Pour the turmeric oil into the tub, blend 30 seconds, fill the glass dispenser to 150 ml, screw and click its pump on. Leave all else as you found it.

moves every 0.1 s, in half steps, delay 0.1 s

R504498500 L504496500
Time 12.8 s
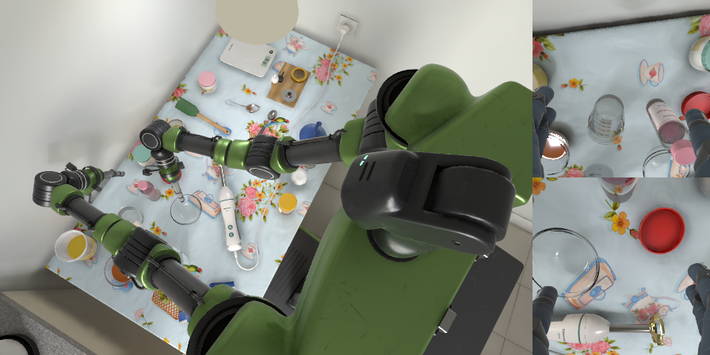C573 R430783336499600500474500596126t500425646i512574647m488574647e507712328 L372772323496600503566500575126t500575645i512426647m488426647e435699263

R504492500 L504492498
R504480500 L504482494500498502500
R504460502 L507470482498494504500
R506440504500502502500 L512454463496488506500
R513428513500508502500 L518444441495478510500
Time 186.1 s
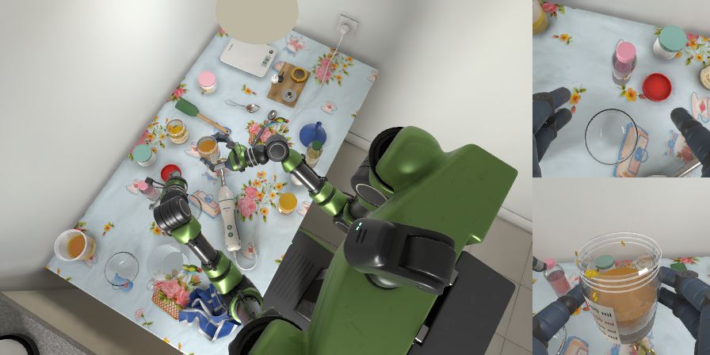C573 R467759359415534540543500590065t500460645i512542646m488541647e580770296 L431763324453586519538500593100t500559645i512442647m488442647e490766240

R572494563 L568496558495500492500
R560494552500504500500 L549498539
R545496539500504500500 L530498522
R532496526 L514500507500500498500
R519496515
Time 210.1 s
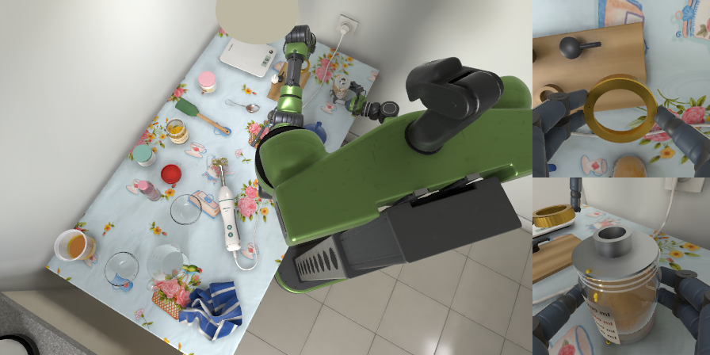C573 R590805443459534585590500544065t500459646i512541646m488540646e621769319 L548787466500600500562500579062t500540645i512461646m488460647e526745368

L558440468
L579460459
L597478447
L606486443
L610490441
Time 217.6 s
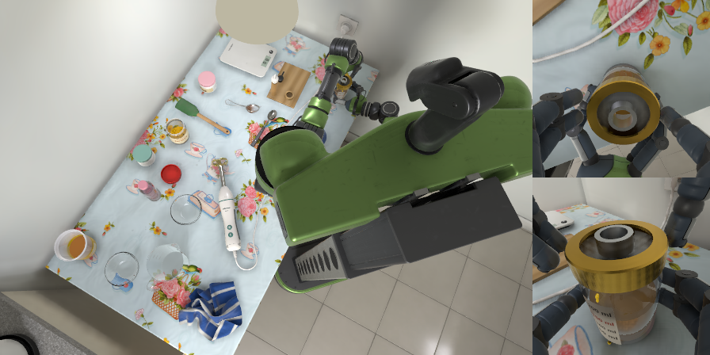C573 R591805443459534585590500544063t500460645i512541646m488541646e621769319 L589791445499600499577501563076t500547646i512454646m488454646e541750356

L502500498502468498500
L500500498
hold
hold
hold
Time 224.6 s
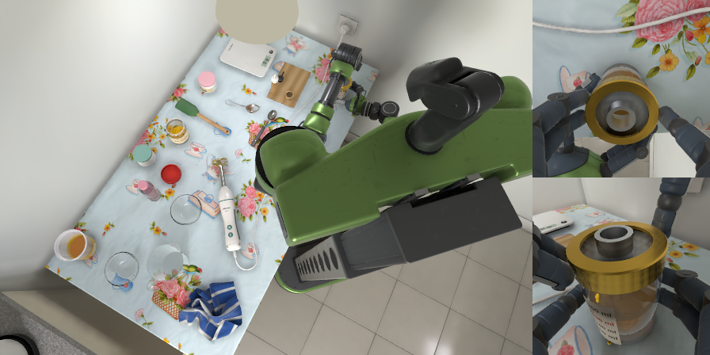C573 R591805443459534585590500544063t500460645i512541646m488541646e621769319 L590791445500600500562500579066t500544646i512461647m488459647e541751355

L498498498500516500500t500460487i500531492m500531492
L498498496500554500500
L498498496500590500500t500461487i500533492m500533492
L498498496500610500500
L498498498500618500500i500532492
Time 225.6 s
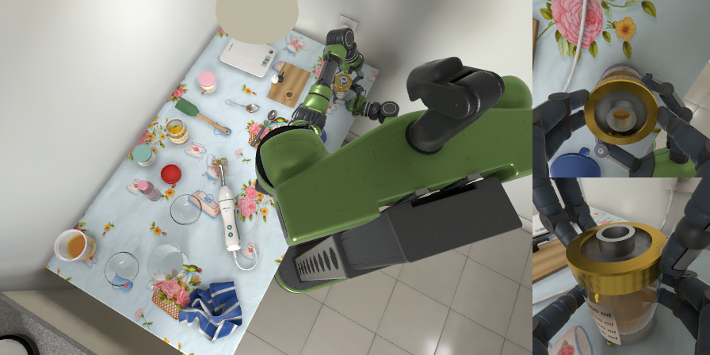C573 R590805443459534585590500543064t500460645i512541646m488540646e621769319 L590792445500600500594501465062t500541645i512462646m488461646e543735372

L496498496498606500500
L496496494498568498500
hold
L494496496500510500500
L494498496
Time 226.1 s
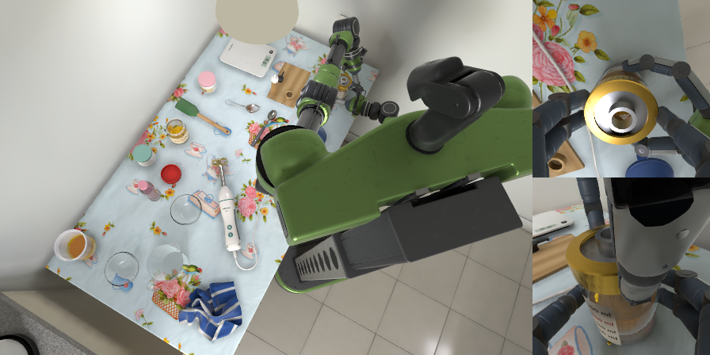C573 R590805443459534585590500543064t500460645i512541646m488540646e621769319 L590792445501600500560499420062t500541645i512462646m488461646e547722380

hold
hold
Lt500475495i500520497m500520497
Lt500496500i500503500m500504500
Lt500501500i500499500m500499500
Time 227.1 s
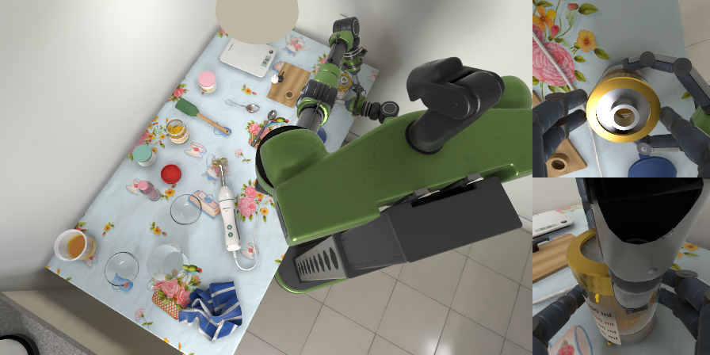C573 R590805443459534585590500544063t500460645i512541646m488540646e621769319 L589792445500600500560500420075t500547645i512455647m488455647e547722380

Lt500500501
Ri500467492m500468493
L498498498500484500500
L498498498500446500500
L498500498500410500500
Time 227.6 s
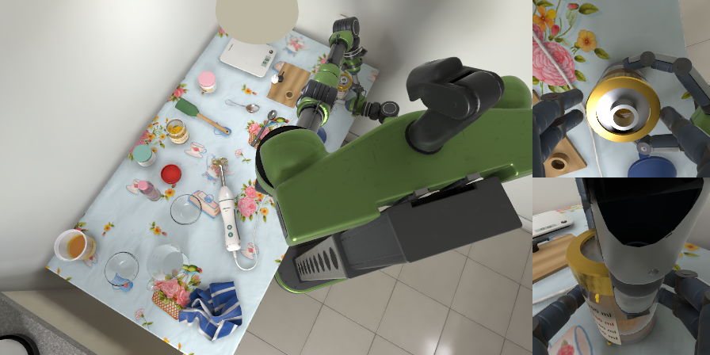C573 R591805443459534585590500544063t500460645i512541646m488541646e621769319 L590792445500600500564500423076t500548646i512454647m488454647e546725378

L498500496500390500500
L500498496500384500500
L500498496502382500500
L500498496502382498500
L500498496502382498500
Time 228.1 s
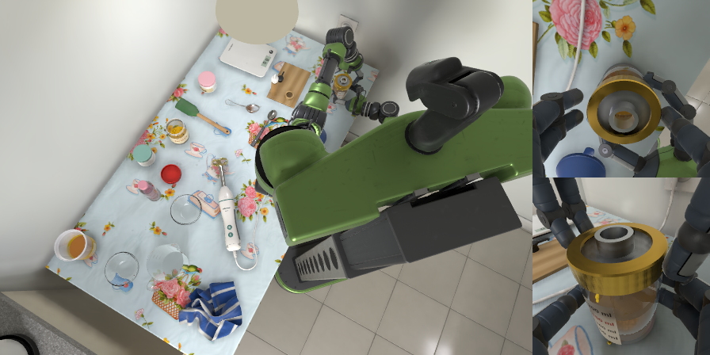C573 R591805443459534585590500544063t500460645i512541646m488541646e621769319 L589792445499600500600501497076t500548646i512454647m488454647e540744364

L500498496500382498500
L500498496500382500500
L500498498502398500500
L502498498502434500500
hold
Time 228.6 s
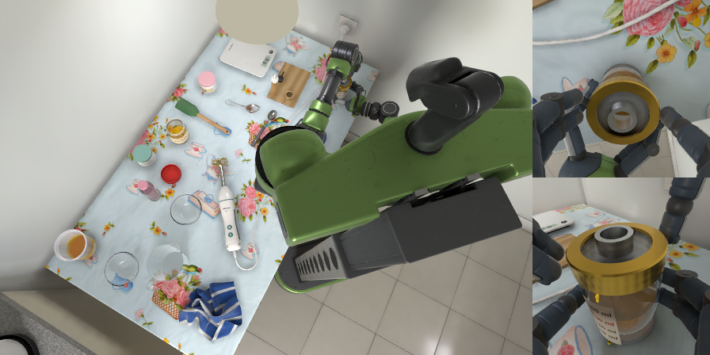C573 R591805443459534585590500544063t500460645i512541646m488541646e621769319 L589792445500600500564500576076t500548646i512454647m488454647e541751355

hold
hold
hold
Lt500496500i500505500m500505500
hold
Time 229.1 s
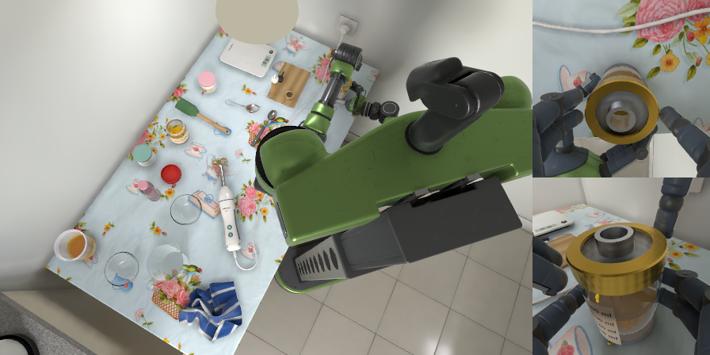C573 R591805443459534585590500544063t500460645i512541646m488541646e621769319 L589792445500600500562500579076t500547646i512454647m488454647e541751355

Lt500496500i500505500m500505500
Lt500495500i500505500m500505500
Lt500500499i500505500m500505500
Lt500501500i500505500m500500499
Lt500495500i500503500m500503500
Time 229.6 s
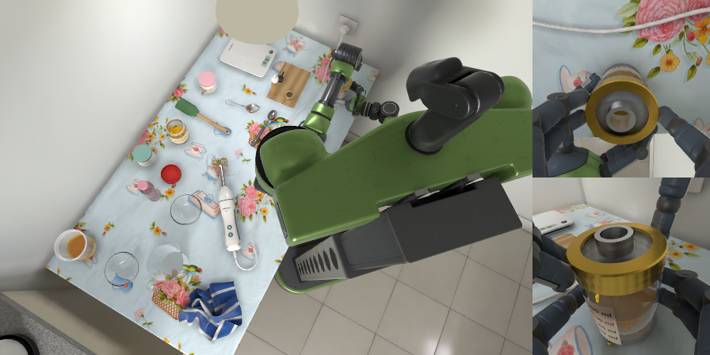C573 R591805443459534585590500544063t500460645i512541646m488541646e621769319 L589792445500600500562500579067t500544645i512461647m488460647e541751355

Lt500478497i500513498m500514498
Lt500464490i500524494m500526495
Lt500460487i500530492m500531493
L500498496500516500500
L498498496500552500500t500460487i500532492m500534492
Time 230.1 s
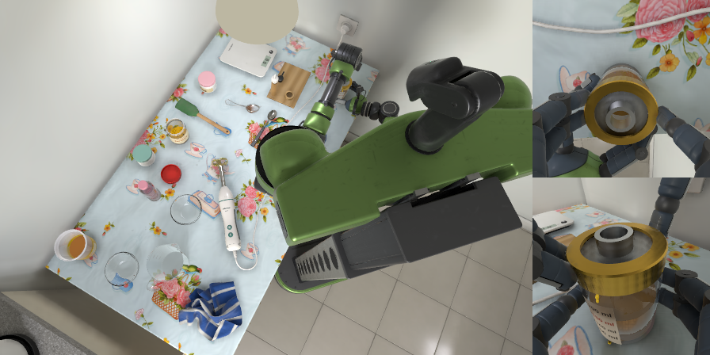C573 R591805443459534585590500544063t500460645i512541646m488541646e621769319 L590792445500600500562500578062t500541645i512462646m488460646e541751355

L498498496500590500500i500532491
L498498498500612498500m500533492
L498498498500618498500
L498498498500620498500
L498498496500620498500
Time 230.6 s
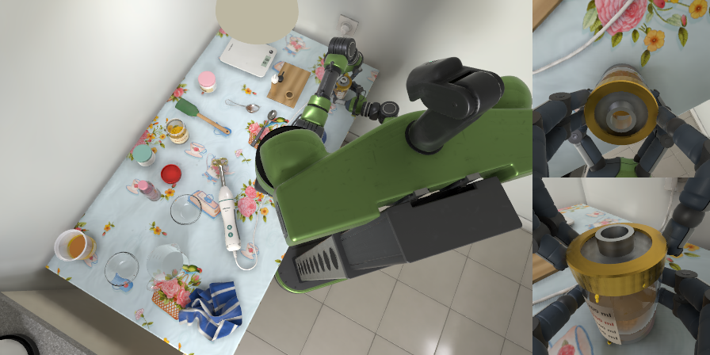C573 R590805443459534585590500543064t500460645i512541646m488540646e621769319 L590792445499600500599501510062t500541645i512462646m488461646e541745364

L498498496500620498500
L496498496498620498500
L496498496498620500500
L496498496498606500500
L496496494498568500500
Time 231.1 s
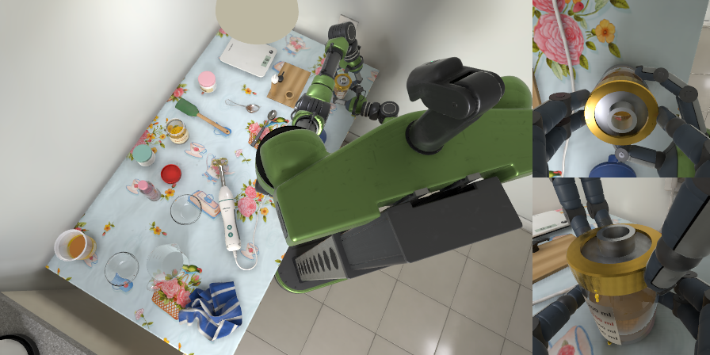C573 R590805443459534585590500543064t500460645i512541646m488540646e621769319 L590792445500600501575501434062t500541645i512462646m488461646e546726378

hold
hold
hold
L494498496500502500500
hold
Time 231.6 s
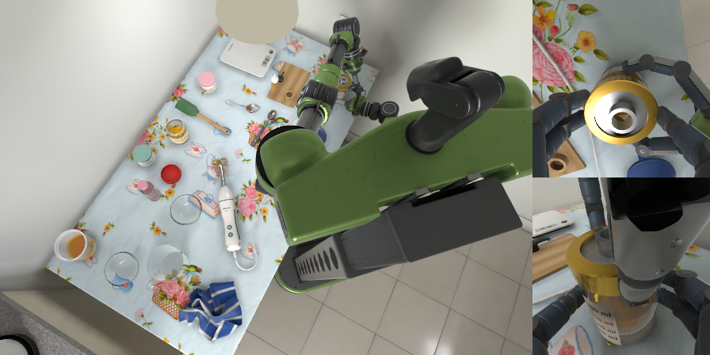C573 R590805443459534585590500544064t500460645i512541646m488540646e621769319 L590792445500600500560500420062t500541645i512462646m488461646e547722380

R502500500
hold
Lt500475495i500520497m500521497
Lt500496500i500504500m500504500
Lt500501500i500499500m500499500
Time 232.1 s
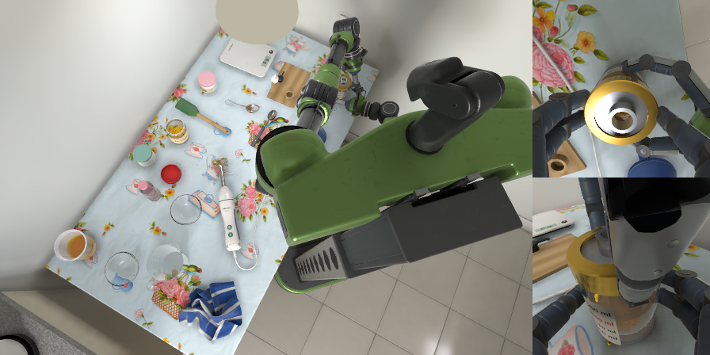C573 R590805443459534585590500544064t500460645i512541646m488540646e621769319 L590792445500600500560500420063t500541645i512462647m488460647e547722380

L496498496t500502500i500498500m500498500
L496498496t500502500i500496500m500496500
Lt500503500i500493500m500494500
Lt500503500m500496500
Lt500503500
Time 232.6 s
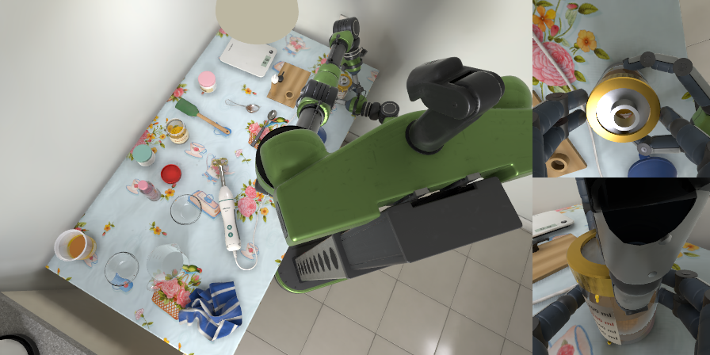C573 R591805443459534585590500543063t500460645i512541646m488540646e621769319 L589792445500600500560500420073t500546645i512456647m488455647e547722380

Lt500501501m500499500
hold
L500498498500484500500t500499500
L498498498500446500500
L498500498500410500500
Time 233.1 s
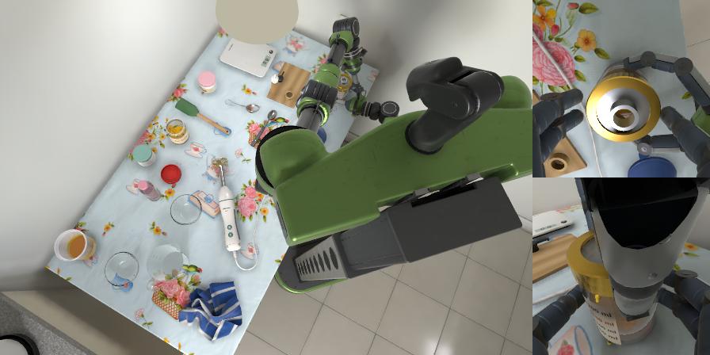C573 R591805443459534585590500544063t500460645i512541646m488540646e621769319 L590792445500600500564500423076t500548646i512454647m488454647e546725378

L498500496500390500500
L500498496502384500500
L500498496502382498500
L500498496502382498500
L500498496500382498500
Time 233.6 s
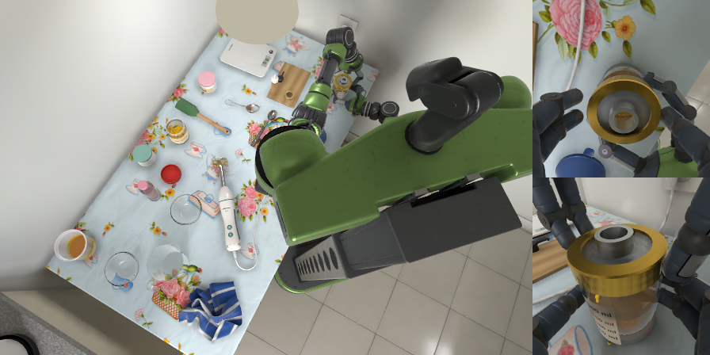C573 R591805443459534585590500544063t500460645i512541646m488540646e621769319 L589792445499600500600501497076t500547645i512454647m488454647e540744364

L500498496500382500500
L500498496500382500500
L500498498502398500500
L502498498502436498500
L502498498502472498500
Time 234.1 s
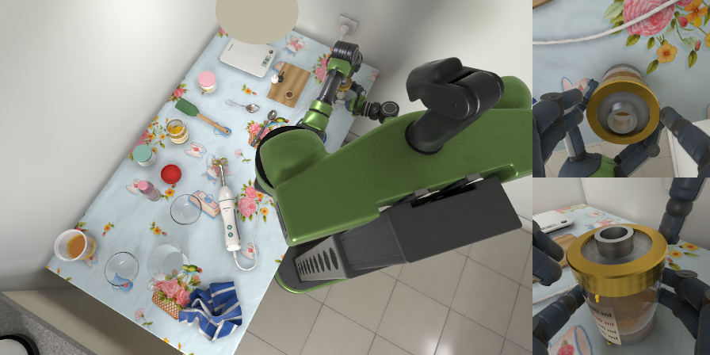C573 R591805443459534585590500544063t500460645i512541646m488540646e621769319 L589792445500600499567501574076t500547645i512454647m488454647e541751355

hold
hold
hold
Lt500495500i500505500m500505500
hold
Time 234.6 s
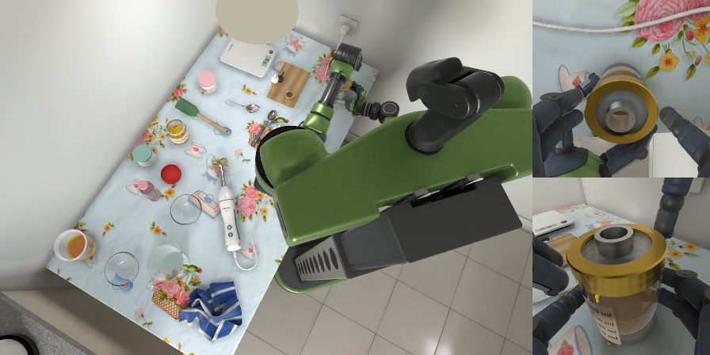C573 R591805443459534585590500544063t500460645i512541646m488540646e621769319 L590792445500600500562500578076t500547645i512454647m488454647e541751355

Lt500495500i500505500m500505500
Lt500499500i500505500m500505500
Li500505500m500505500
Li500501500m500500499
Lt500487499i500508499m500508499
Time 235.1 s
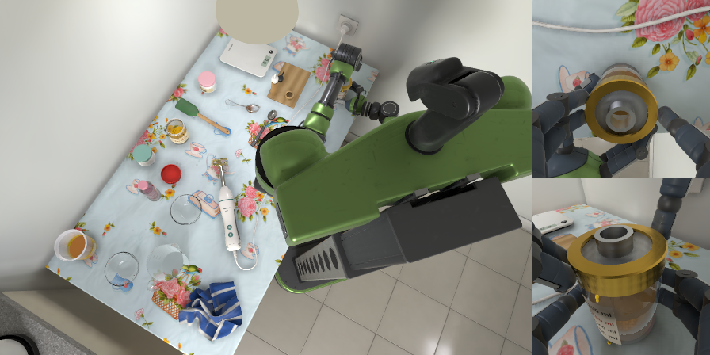C573 R591805443459534585590500543063t500460645i512541646m488541646e621769319 L590792445500600500562500578067t500544645i512460647m488460647e541751355

Lt500471495i500519497m500520497
Lt500459487i500530492m500531493
Li500530492m500531493
L498498496500514502500t500460487i500532492m500533492
L498500496500552502500
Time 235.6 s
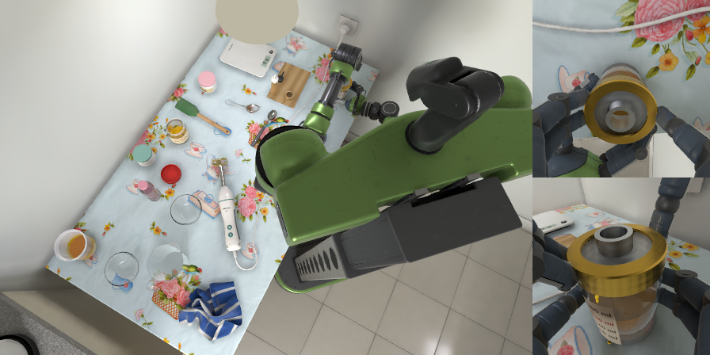C573 R591805443459534585590500543064t500460645i512541646m488540646e621769319 L590792445500600500564500577062t500541645i512461646m488461646e541751355

L496500496500590500500
L496500498500612500500
L498500498500618500500
L498498498500620500500
L498498496498620498500
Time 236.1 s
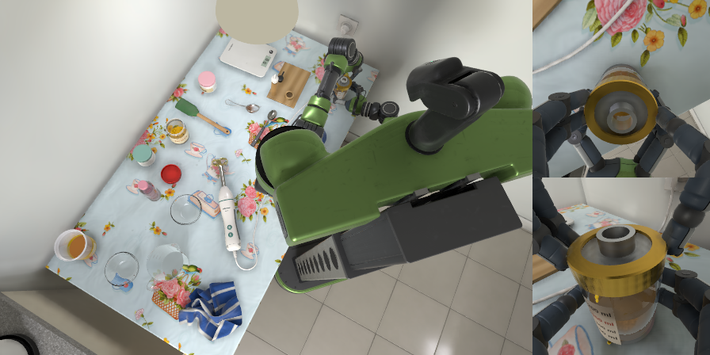C573 R590805443459534585590500543064t500460645i512541646m488540646e621769319 L590792445499600501598501519062t500541645i512462646m488461646e541745363

L496498496498620498500
L496498496498620500500
L496500496500620500500
L496498496498606500500
L496498494498568500500
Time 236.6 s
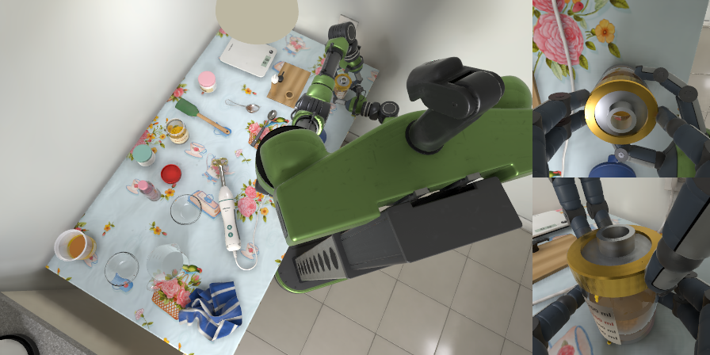C573 R590805443459534585590500543064t500460645i512541646m488540646e621769319 L590792445500600501575500434062t500541645i512462646m488461646e546726378

hold
hold
L494498496
L494498496500502500500
hold
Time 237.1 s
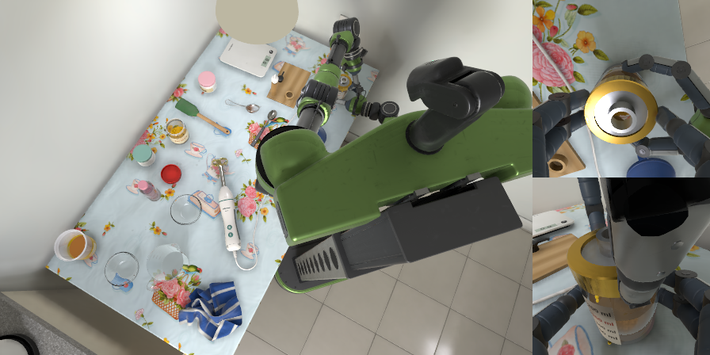C573 R590805443459534585590500543064t500460645i512541646m488540646e621769319 L590792445500600500560500420062t500541645i512462646m488461646e547722380

hold
hold
hold
Lt500474495i500520497m500520497
Lt500496500i500503500m500504500
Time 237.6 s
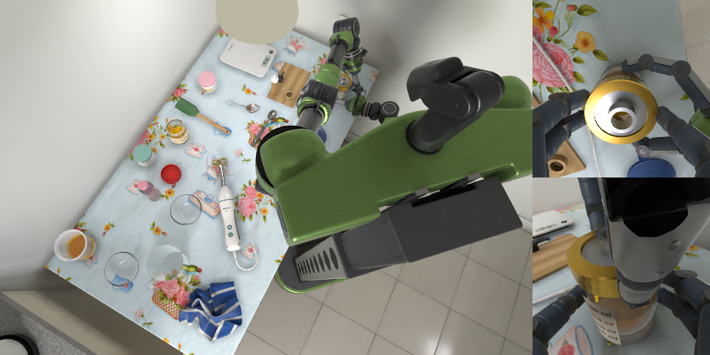C573 R590805443459534585590500543064t500460645i512541646m488540646e621769319 L590792445500600500560500420062t500541645i512462646m488461646e547722380

Lt500501500i500499500m500499500
Lt500502500i500498500m500498500
Lt500502500i500497500m500496500
Lt500504500i500494500m500495500
hold
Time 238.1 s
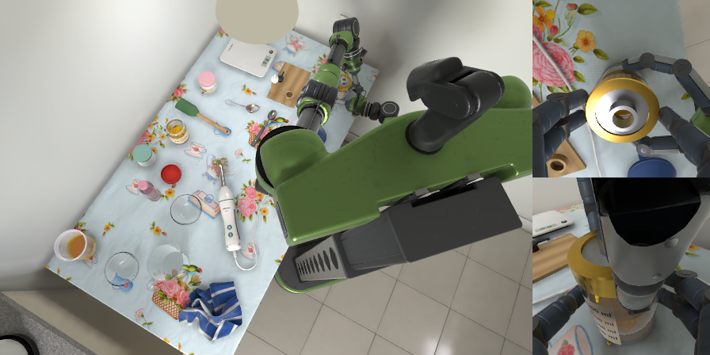C573 R591805443459534585590500544063t500460645i512541646m488540646e621769319 L590792445500600500560500420070t500546645i512459647m488458647e547722380

hold
Lt500500501
Lm500499500
L498498498500484500500
L498498498500448500500
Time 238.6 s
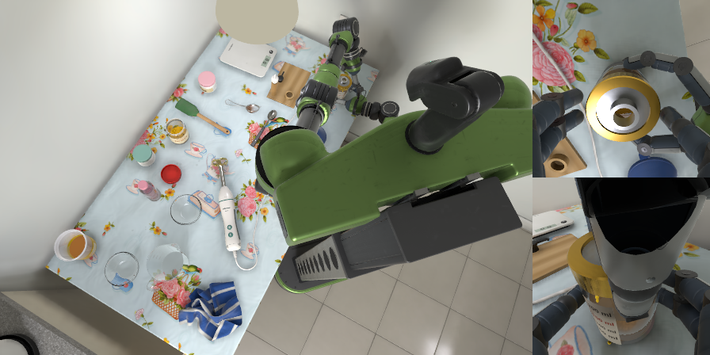C573 R591805443459534585590500544063t500460645i512541646m488540646e621769319 L590792445500600500561500421076t500548646i512454647m488454647e547723380

L498500498500412500500
L498500496500392500500
L500498496500384500500
L500498496502382500500
L500498496502382500500
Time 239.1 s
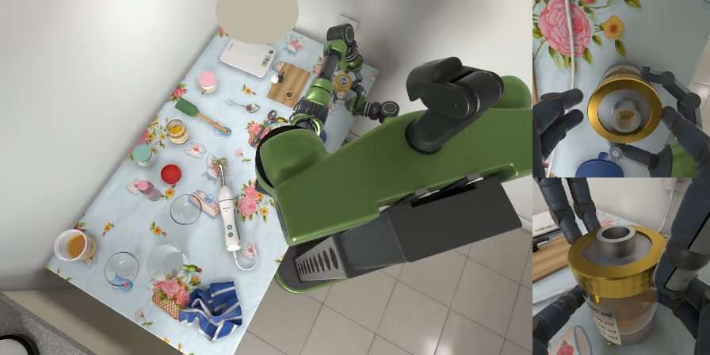C573 R591805443459534585590500543063t500460645i512541646m488541646e621769319 L589792445499600500599501487076t500548646i512454647m488454647e541741367

L500498496502384498500
L500498496502400498500
L500498498502436498500
L500498498
hold
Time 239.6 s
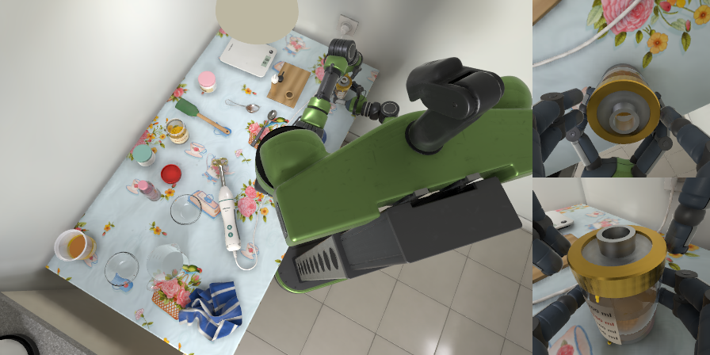C573 R591805443459534585590500543063t500460645i512541646m488541646e621769319 L589792445500600500587500549076t500548646i512454647m488454647e540749358

hold
hold
Lt500496500i500505500m500505500
hold
Lt500496500i500505500m500505500
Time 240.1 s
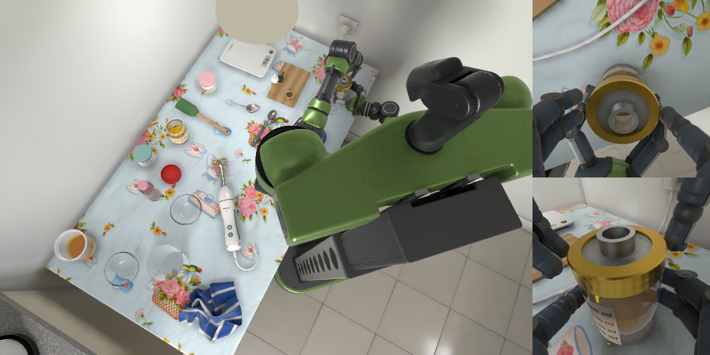C573 R591805443459534585590500543063t500460645i512541646m488541646e621769319 L590792445500600500587500550072t500546646i512456647m488456647e540749358

Lt500501500i500505500m500505500
Li500505500m500505500
Li500505500m500505500
Lt500496500i500503500m500503500
Lt500479497i500514498m500514498
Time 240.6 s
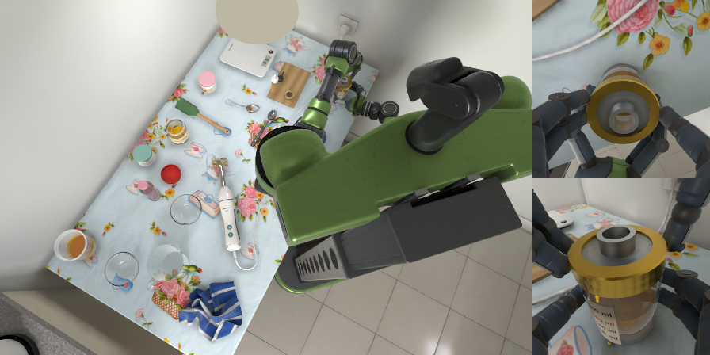C573 R591805443459534585590500543063t500460645i512541646m488541646e621769319 L589792445500600500587500549068t500546646i512462647m488461647e540749358

Lt500465491i500525494m500525494
Lt500460488i500530492m500531492
L498498498500512500500i500530492
L498498496500544500500t500460488i500533491m500534491
L498498496500574500500
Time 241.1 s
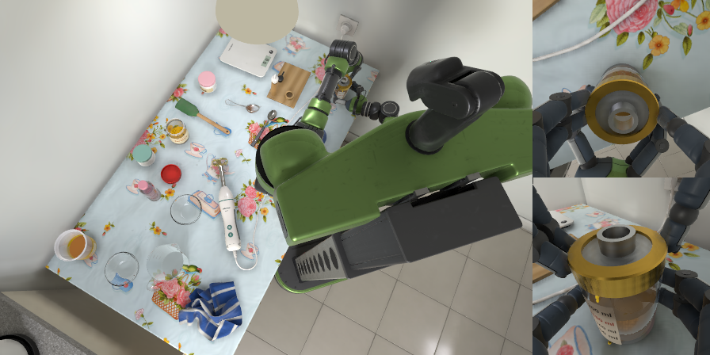C573 R591805443459534585590500544063t500460645i512541646m488541646e621769319 L590792445500600500589500546062t500542645i512463647m488462646e540749359

L498498498500594500500
L498498498498600498500
L498498498498600498500
L498498496500588498500
L498498496500556498500
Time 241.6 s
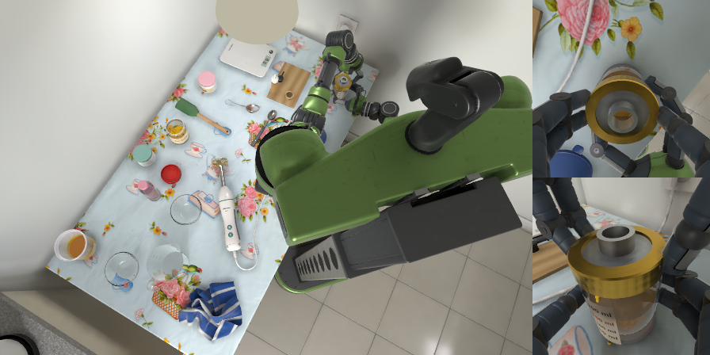C573 R591805443459534585590500543063t500460645i512541646m488541646e621769319 L590792445500600500596500471062t500542645i512463647m488462646e542739370

hold
hold
hold
hold
hold
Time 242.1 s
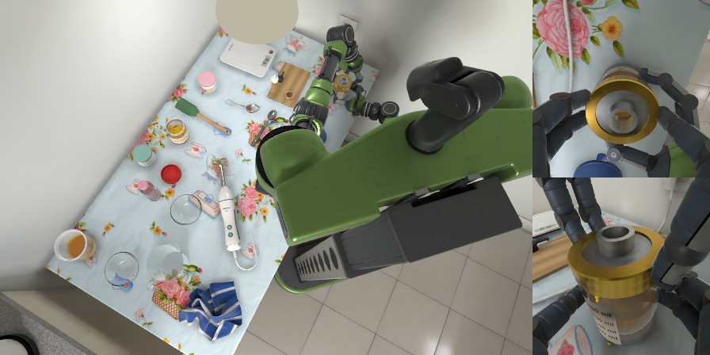C573 R591805443460534585590500543064t500460645i512541646m488541646e621769319 L590792445500600500592500461062t500542645i512463647m488462646e542737371

hold
hold
L496498498500528500500
L496498498500552500500
L496498496500548500500
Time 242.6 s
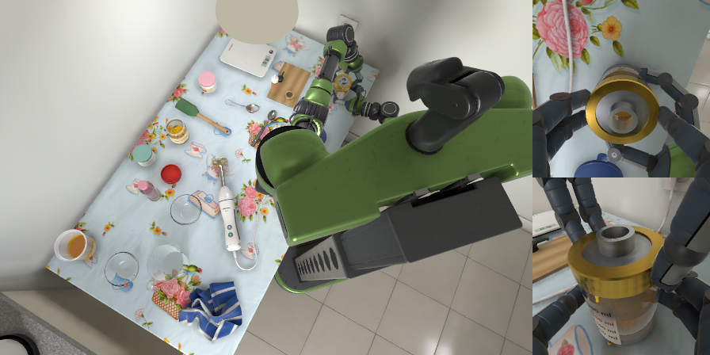C573 R591805443460534585590500543064t500460645i512541646m488541646e621769319 L590792445500600500586500449062t500542645i512463647m488462646e543733373

hold
hold
hold
hold
L496498496500530502500
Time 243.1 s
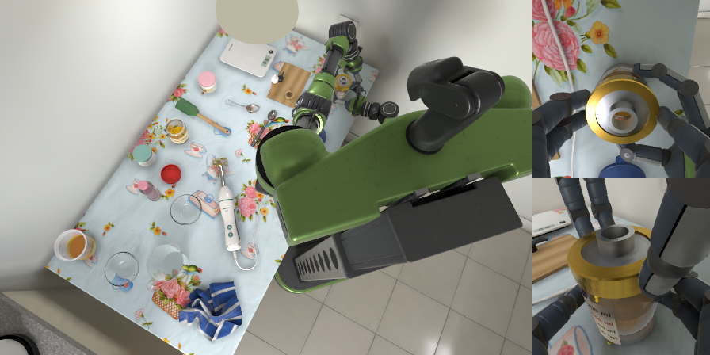C573 R591805443460534585591500542064t500460645i512541646m488541646e621769318 L590792445500600500580500441062t500542645i512463647m488462646e544731375

L496498496500554502500
L496498496498550500500
L496498496498530500500
hold
hold
